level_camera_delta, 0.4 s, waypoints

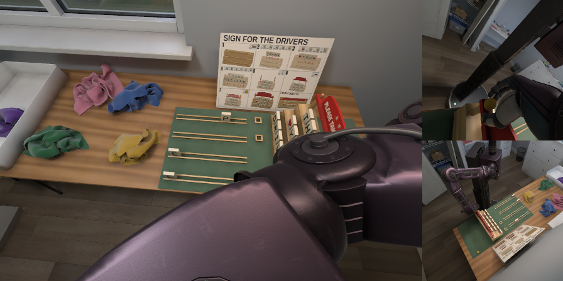R 363 451 105, 1 100 0, -70 1 -71, 32, tips 12 17 104, 20 62 106, 5 62 105, -8 34 55, -18 32 50. Base. Head -32 64. Camera 655, 0 90 44, 100 0 0

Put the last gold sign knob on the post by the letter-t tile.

R500430499500500500499t500500500i500500500m500500500r500499499l500500500 B500500500
